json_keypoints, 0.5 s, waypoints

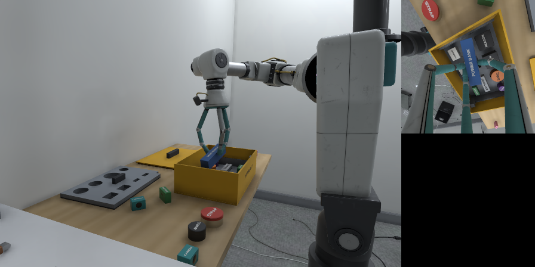R 360 -196 132, -10 5 -99, 60 -80 -10, 22, tips 0 -14 197, 27 16 200, -4 -6 199. Base. Camera 78 539 343, 42 -89 -19, -90 -43 2
{"arm": {"points": [371.9, -201.7, 251.2, 346.9, -179.2, 134.1, 372.2, -213.0, 129.9], "thumb": [0.0, -13.8, 197.1], "index": [27.1, 16.3, 199.9], "middle": [-4.5, -5.9, 198.5]}, "base": [0.0, 0.0, 0.000]}

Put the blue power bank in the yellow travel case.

{"arm": {"points": [369.3, -231.9, 184.9, 346.4, -196.6, 71.7, 366.6, -214.1, 65.5], "thumb": [0.0, -10.4, 196.2], "index": [10.4, 5.2, 194.9], "middle": [11.1, -6.5, 193.2]}, "base": [-0.1, 0.1, 0.000]}
